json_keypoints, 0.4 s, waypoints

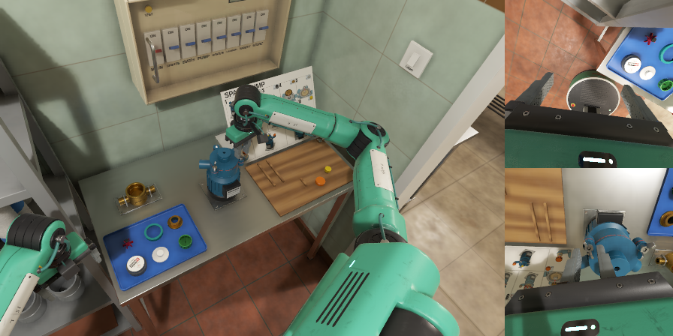R 566 -414 219, 0 0 -100, 13 99 0, 26. L 608 155 206, 0 0 -100, 0 -100 0, 110. Base. Camera 155 158 996, 34 -54 -77, -78 -62 9
{"right": {"points": [565.4, -414.3, 338.6, 562.7, -436.5, 218.6, 568.6, -391.3, 218.7]}, "left": {"points": [607.9, 154.7, 325.5, 607.7, 89.9, 205.4, 607.7, 219.9, 205.6]}, "base": [0.0, 0.0, 0.000]}

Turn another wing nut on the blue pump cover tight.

{"right": {"points": [565.8, -413.9, 327.7, 563.3, -435.9, 207.6, 569.2, -390.8, 207.8]}, "left": {"points": [608.4, 155.4, 325.1, 608.3, 90.7, 205.0, 608.2, 220.7, 205.2]}}
